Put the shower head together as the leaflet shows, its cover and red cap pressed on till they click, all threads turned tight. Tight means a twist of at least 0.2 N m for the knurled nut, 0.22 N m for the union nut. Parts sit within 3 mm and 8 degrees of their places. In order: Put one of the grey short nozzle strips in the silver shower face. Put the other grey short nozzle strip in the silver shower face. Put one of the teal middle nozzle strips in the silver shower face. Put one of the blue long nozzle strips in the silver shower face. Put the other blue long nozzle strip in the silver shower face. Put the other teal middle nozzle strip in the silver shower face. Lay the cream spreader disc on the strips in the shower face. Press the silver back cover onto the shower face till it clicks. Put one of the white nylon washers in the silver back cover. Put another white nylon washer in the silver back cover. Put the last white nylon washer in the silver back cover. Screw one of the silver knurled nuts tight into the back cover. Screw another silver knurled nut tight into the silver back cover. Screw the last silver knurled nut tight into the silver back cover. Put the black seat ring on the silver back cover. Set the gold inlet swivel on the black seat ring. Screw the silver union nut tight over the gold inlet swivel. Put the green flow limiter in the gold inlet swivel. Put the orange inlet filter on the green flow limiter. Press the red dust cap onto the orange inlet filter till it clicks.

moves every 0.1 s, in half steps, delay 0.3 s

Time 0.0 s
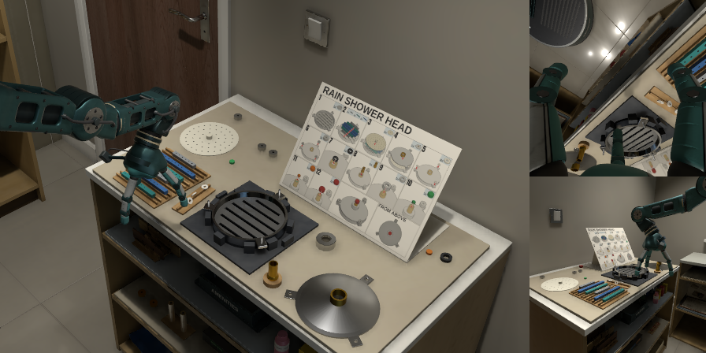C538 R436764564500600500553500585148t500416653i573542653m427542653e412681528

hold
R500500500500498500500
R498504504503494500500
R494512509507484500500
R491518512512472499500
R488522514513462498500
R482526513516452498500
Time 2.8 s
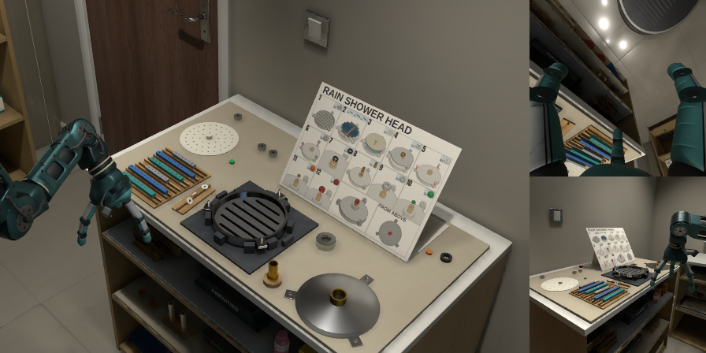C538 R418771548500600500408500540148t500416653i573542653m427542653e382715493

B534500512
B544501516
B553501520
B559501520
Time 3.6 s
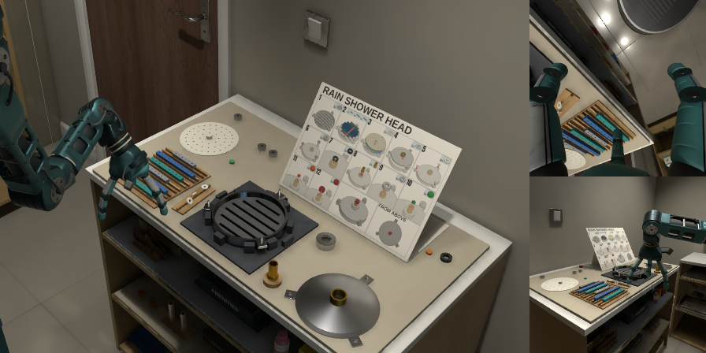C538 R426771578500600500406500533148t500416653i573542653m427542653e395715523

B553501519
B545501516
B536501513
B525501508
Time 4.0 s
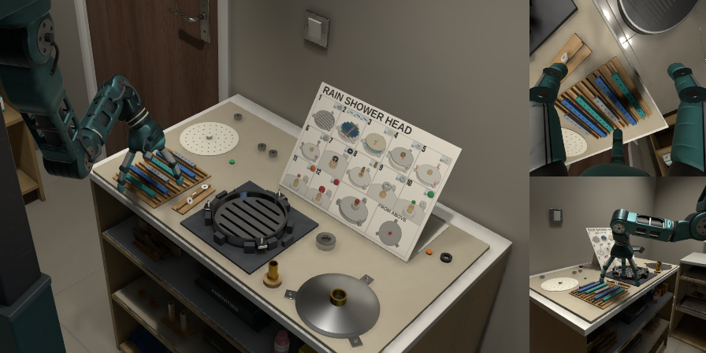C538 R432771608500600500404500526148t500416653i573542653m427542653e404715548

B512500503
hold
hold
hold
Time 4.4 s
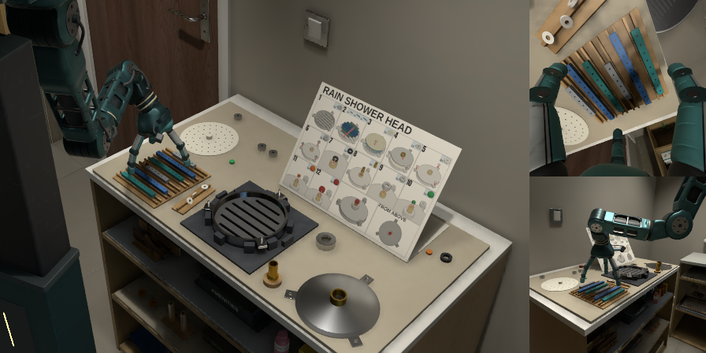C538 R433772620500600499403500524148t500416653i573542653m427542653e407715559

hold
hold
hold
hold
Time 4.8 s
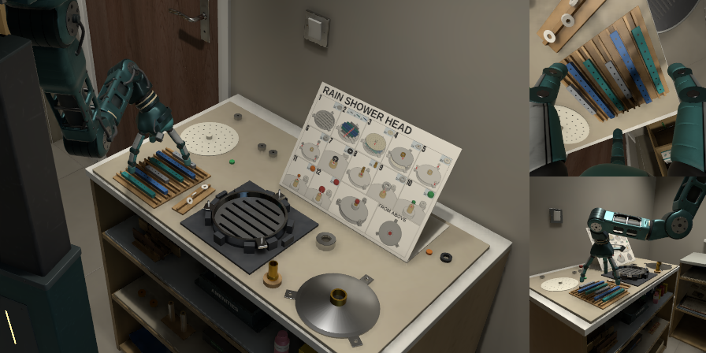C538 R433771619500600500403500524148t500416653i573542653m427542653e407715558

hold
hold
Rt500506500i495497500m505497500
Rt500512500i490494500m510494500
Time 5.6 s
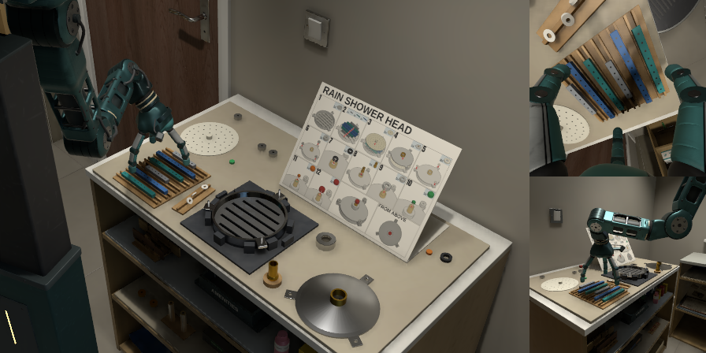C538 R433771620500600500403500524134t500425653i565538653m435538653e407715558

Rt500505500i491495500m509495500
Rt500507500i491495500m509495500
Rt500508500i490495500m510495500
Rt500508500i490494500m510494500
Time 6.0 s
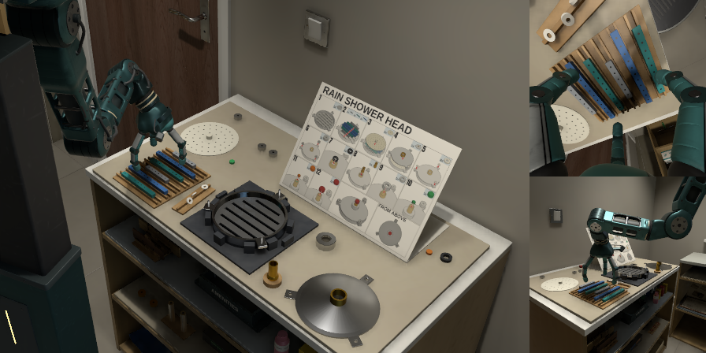C538 R433771619500600500403500524112t500433653i555532653m445532653e407715558

Rt500508500i490494500m510494500
Rt500508500i490494500m510494500
Rt500508500i490494500m510494500
Rt500508500i489494500m511494500
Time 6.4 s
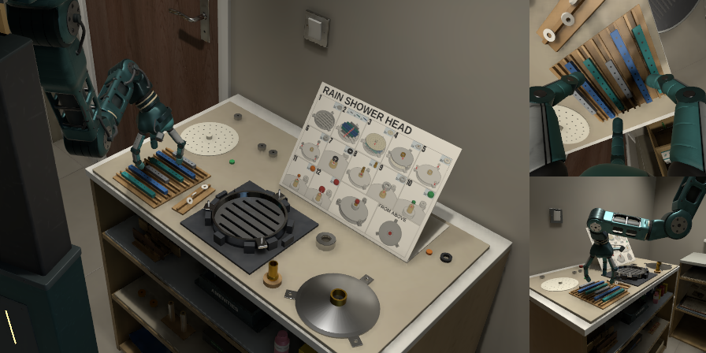C538 R433771619500600500403500524089t500442653i544525653m456525653e407715558

Rt500511500i489494500m511494500
Rt500512500i489493500m511493500
Rt500513500i490494500m510494500
Rt500513499i494497499m506497499
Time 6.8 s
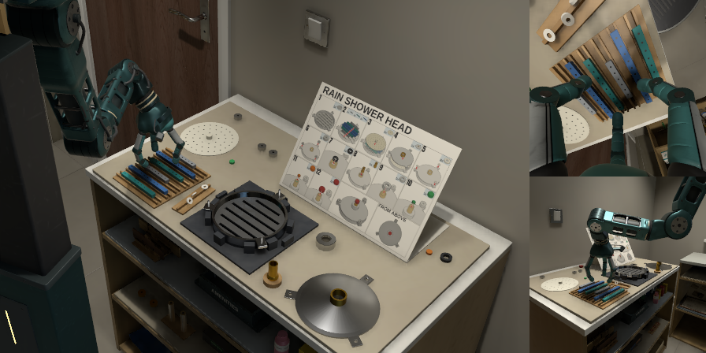C538 R433771619500600500403500524064t500452653i532518653m468518653e407715558

Rt500513499i496498499m504498499
Rt500506498i492495497m508495497
Rt500518493i475485486m525485486
Rt500503501i500500501m500500501
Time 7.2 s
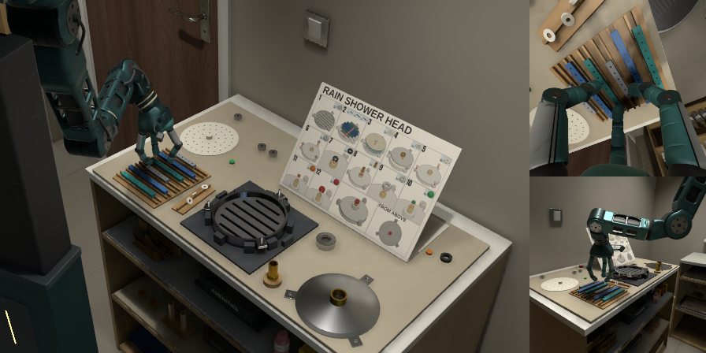C538 R433771619500600500403500524037t500468653i521512653m479512653e407715558

Rt500500502i507504503m493504503
Rt500495504
hold
hold
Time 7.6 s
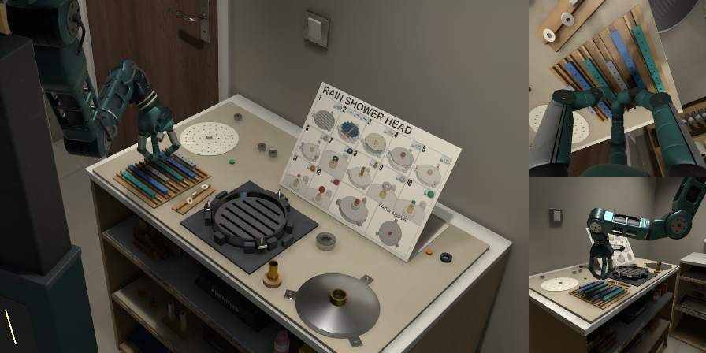C538 R433771619500600500403500524012t500480650i510506648m490506648e407715558

hold
hold
hold
hold
hold
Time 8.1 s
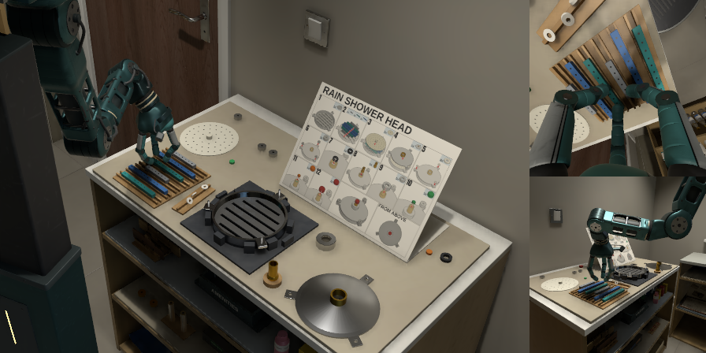C538 R433771619500600500403500524029t500477653i519511652m481511652e407715558

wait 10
R502498499
hold
R500500500
hold
hold
hold
R500504500
R500514500e499514498
R500520500e499524498
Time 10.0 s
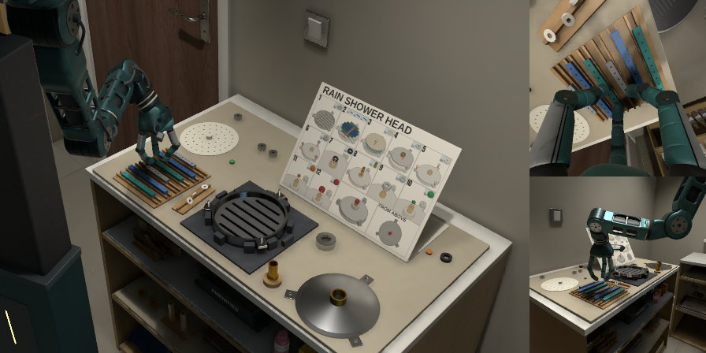C538 R433771619500600500403500524029t500477653i519511652m481511652e407715558

R500514500e499520498
R500504500
hold
hold
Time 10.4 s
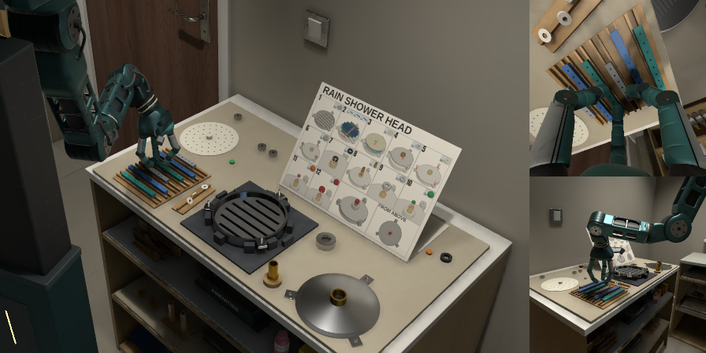C538 R433774619500600500403500524029t500477653i519511652m481511652e407718558

hold
R500514500
R500526500500498500500
R500532500
R500534500
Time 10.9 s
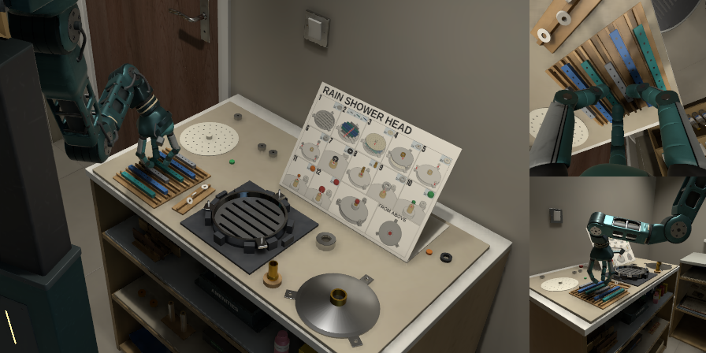C538 R433776619500600500403500524029t500477653i519511652m481511652e407718558

R500528500
R500518500
R498508501
hold
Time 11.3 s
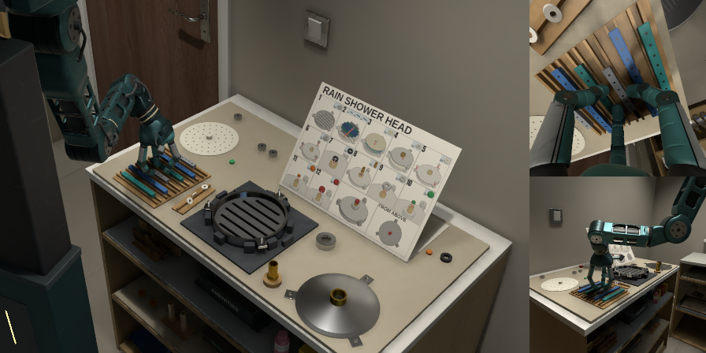C538 R433782619500600500403500523029t500477653i519511652m481511652e407718558

R499502498
Ri502501501
Rt500504500i500500501m502499500
Rt500506500i498499501m504498500
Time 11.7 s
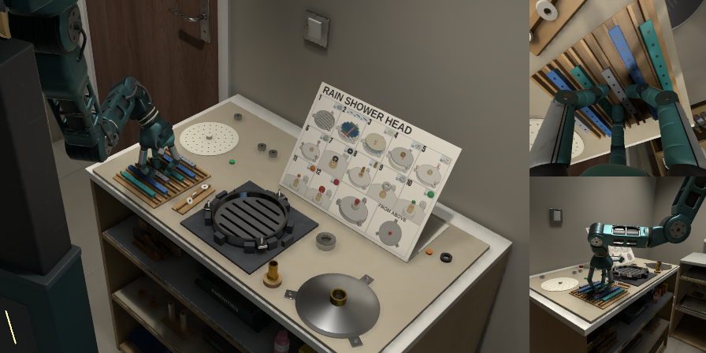C538 R433783619500600500403500523028t500477653i518511652m481511652e407718559

Rt500506500i497498501
Rt500506500i497498501m504498501
Rt500506499i501500500m504498500
Rt500500499m504497500
Rm505497499
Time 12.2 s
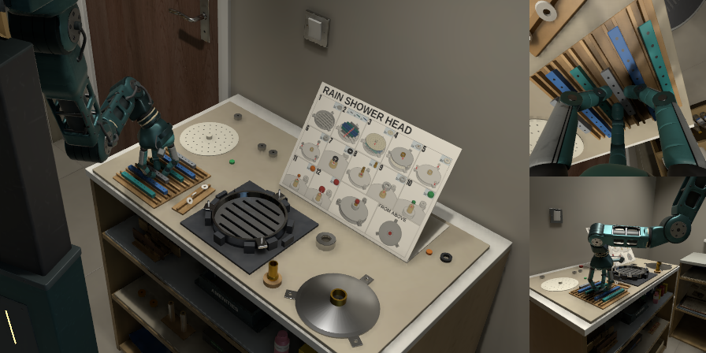C538 R433783619500600500403500523019t500483653i516509653m484509653e407718558

Rm505497500
Rm505497499
Rt500502499i497499499m503498498
Rt500503499i496498498m504497497
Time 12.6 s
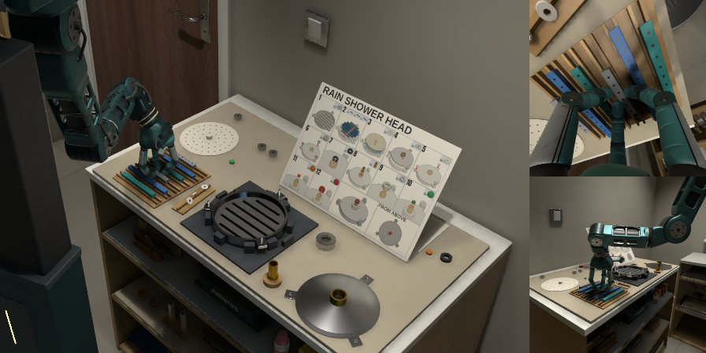C538 R433783619500600500403500523018t500483652i517510652m487507653e407718558

Rt500503499
hold
hold
R500484500
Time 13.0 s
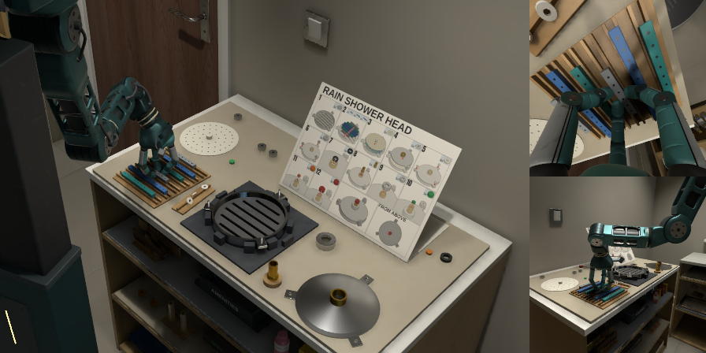C538 R433783619500600500403500523015t500485651i517510652m488507652e407718558

R503468498
R527462490502500499500
R552466479503500498500
R574474469505500496500
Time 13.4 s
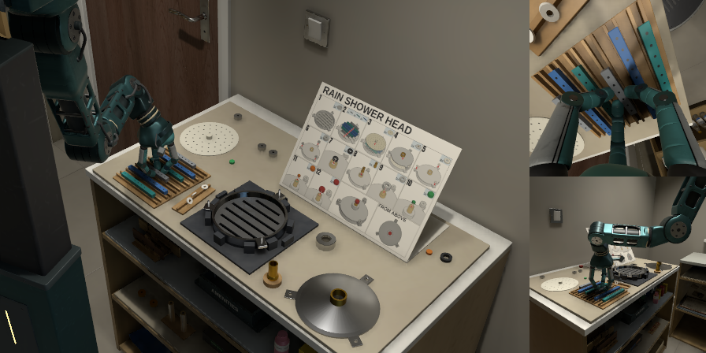C538 R433780619500600500403500523015t500485651i517510652m489507652e407718558

R588482461504500495500
R593488461504500495500
R593490461505502494500
R591488462505502494500
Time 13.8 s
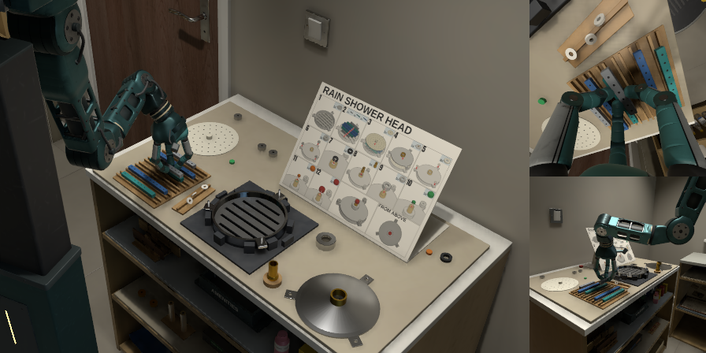C538 R448774613502600503403501523015t500485651i517510652m489507652e410720552

R590488460504500495500
R593490461504500495500
R593490461505500494500
R593488461505500494500
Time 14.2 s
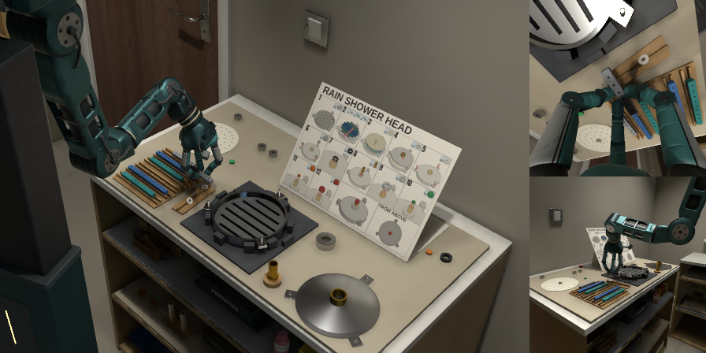C538 R469772604505600506403504524015t500485651i517510652m489507652e414720549

R591488462505502494500
R591490462505502494500
R588494461504500495500
R578504467504500495500
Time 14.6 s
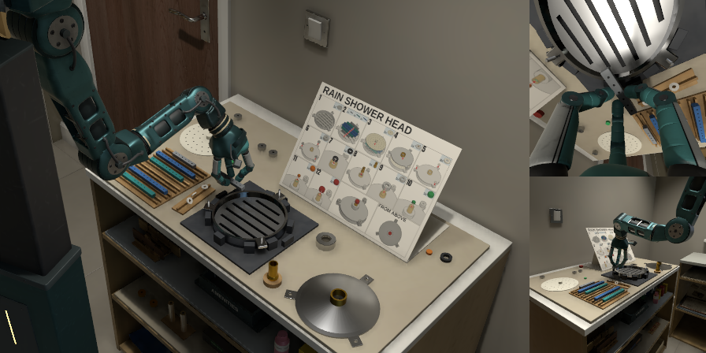C538 R489769595509599510403506524015t500485651i517510652m489507652e420719548

R561516475
R534528485
R511530494502500499500
R500520500
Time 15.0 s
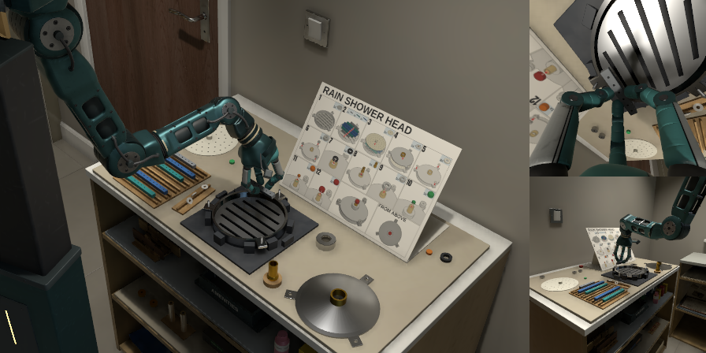C538 R506770588511599513403508524015t500485651i517510652m489507652e427717548

hold
hold
hold
R498502501502502499500
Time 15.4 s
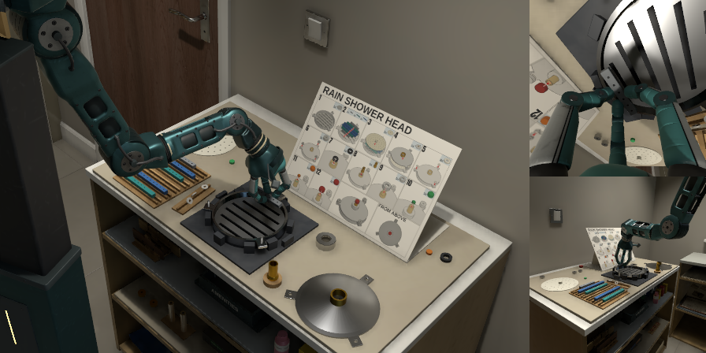C538 R508775587512598514403508525015t500485651i517510652m489507652e428717548

R497506500503502498500
R497512500
R500516500
R500516500
R501516502
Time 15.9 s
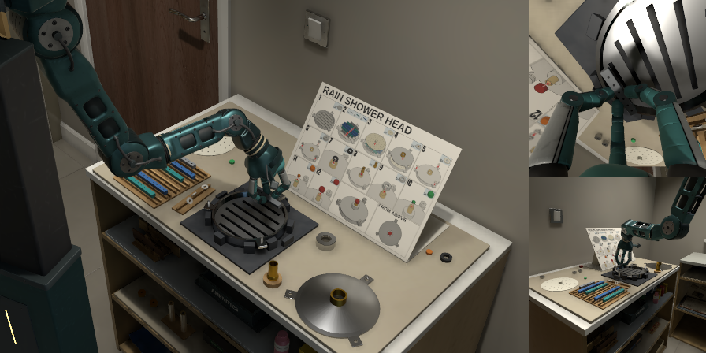C538 R507776587513598515404509525015t500485651i517510652m489507652e427717548

R501514502
R501512502
R500512500
R500512500
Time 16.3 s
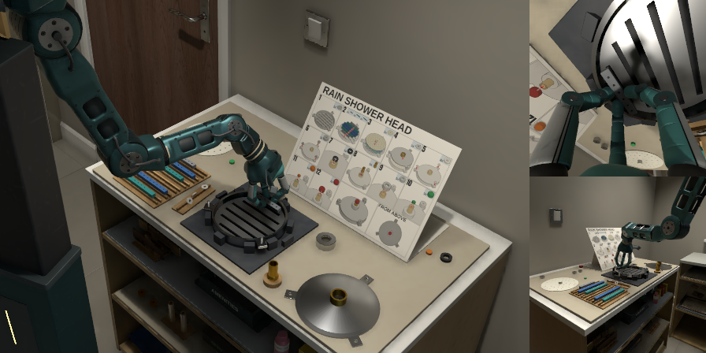C538 R507779587513598515404509526015t500485651i517510652m489507652e428717548

hold
hold
hold
Rm502499499
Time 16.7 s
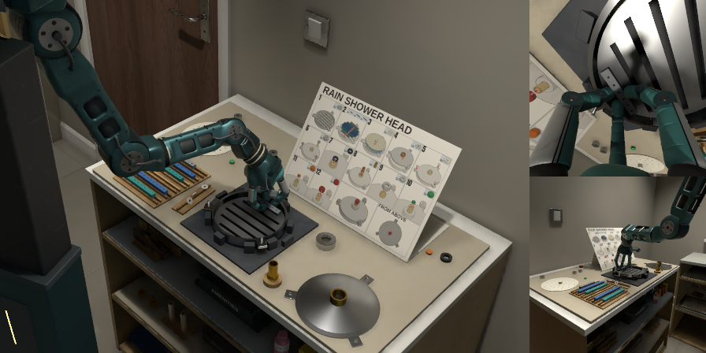C538 R508782588513598515404509525015t500485651i517510652m489507652e428717548

Rt500497500i499499499m498501499
Rt500494501i501501500m494503500
Rt500494501m493504500
Rt500496501i502501501m493504501
hold
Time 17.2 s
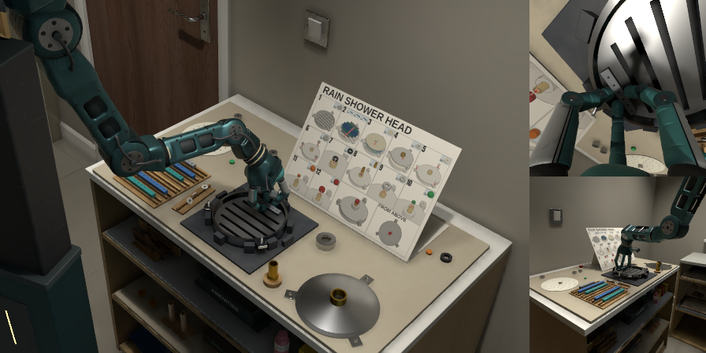C538 R508782588513598515404509525017t500484651i517510652m488507652e428717548

R500494500m495503502
R501484502
R501476502m496502501
R501470502
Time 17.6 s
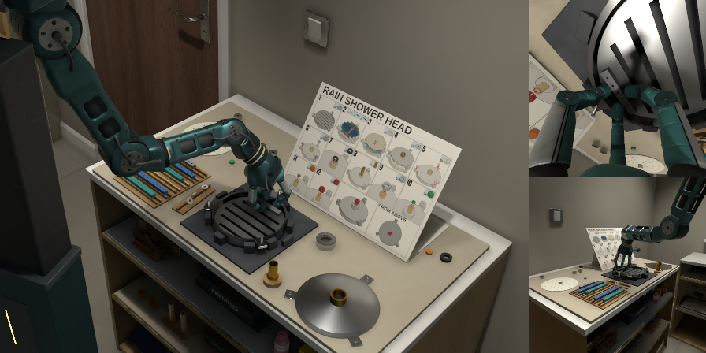C538 R507782587513598515404509525025t500479652i518511652m483510652e428717548

R500476500m501500500
hold
hold
hold
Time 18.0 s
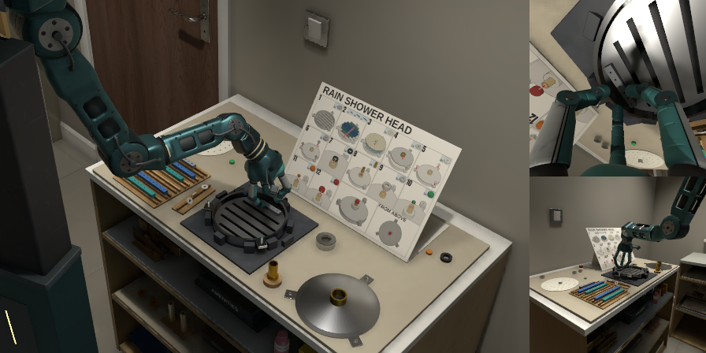C538 R508776588513598515404509525028t500479652i519511653m479512653e428717548

R490490510498500501500t500498500
R474482522
R451486542497500502500
R431492559494500505500
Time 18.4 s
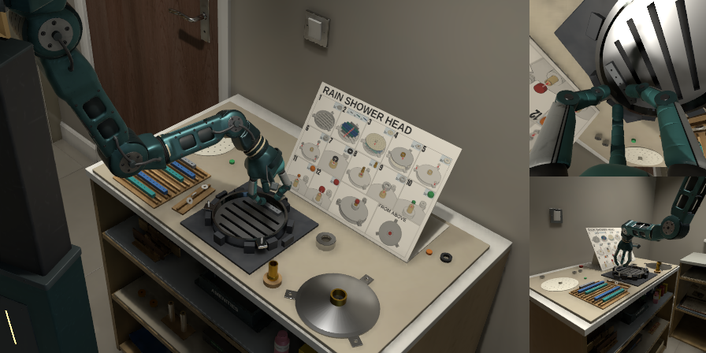C538 R507775588513598515404509526027t500479652i519511653m481511653e427717548

R420496567494500505500
R418496571495500506500
R417498572493498508500
R417498572495498506500
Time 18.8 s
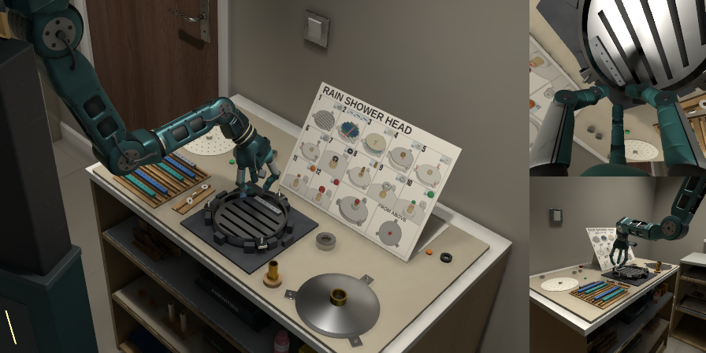C538 R495773598511599511404508525028t500477652i519511653m481511653e423718552

R417496572495500506500
R417496569493500508500
R417496572495498506500
R418498571495498506500
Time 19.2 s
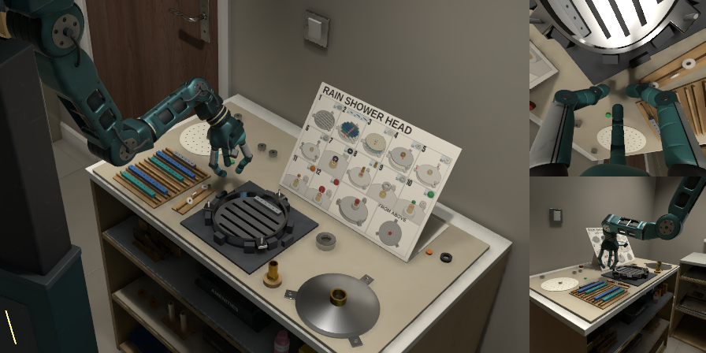C538 R477772614507600507403505524028t500477652i519511653m481511653e420716560

R423500567495500506500
R430504560494500505500
R453512540
R476520521500500503500
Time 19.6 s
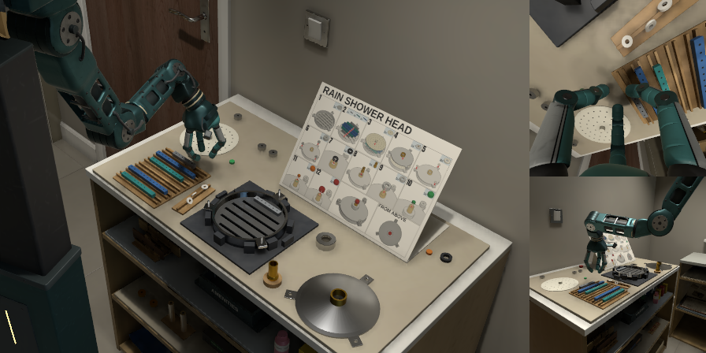C538 R459771629503600502403502524028t500477652i519511653m481511653e417711572

R493516508
hold
hold
hold
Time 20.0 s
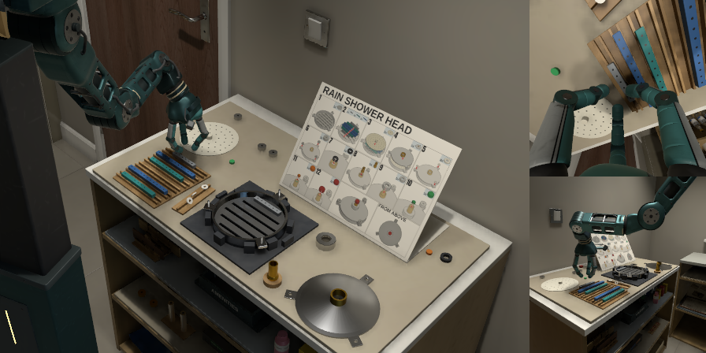C538 R450775637501600500403501524028t500477652i519511653m481511653e416708578

R497512500500498500500
R496524498
R496532498
R499532498
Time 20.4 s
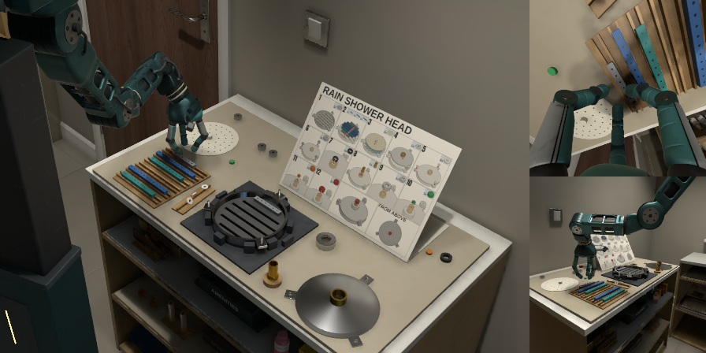C538 R450775637500600500403500524028t500477652i519511653m481511653e416708578

R500526500
R500516500
R500508500
Ri501501500
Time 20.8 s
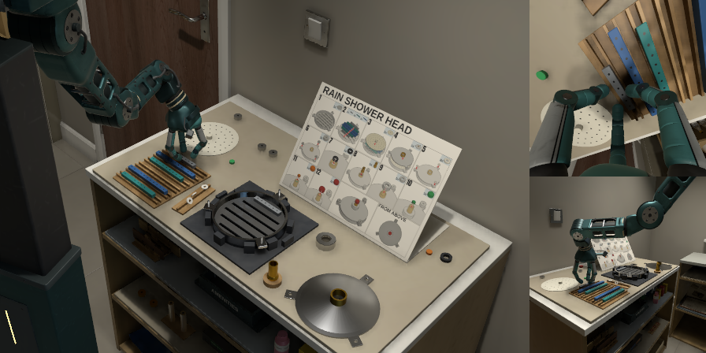C538 R449782637500600500403500523028t500477652i519511653m481511653e416707579

hold
Ri502501500
Rt500503500i499499501m503498500
Rt500505500i497498501m505497500
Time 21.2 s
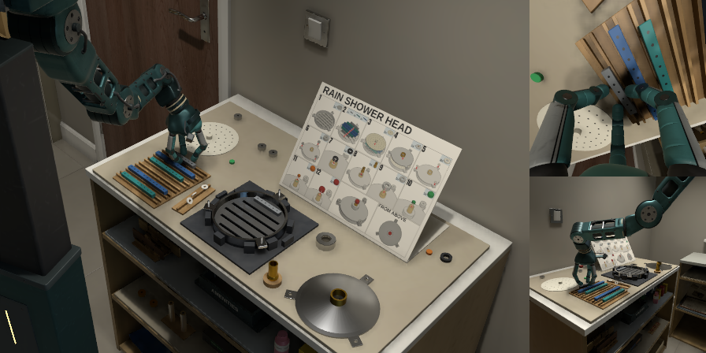C538 R449783637500600500403500523028t500477652i518511652m481511653e416707580

Rt500505500
Rt500505500i495497500m505497500
Rt500505500i499499499m505497499
Rt500505500m506497499
Rt500499500m506496499
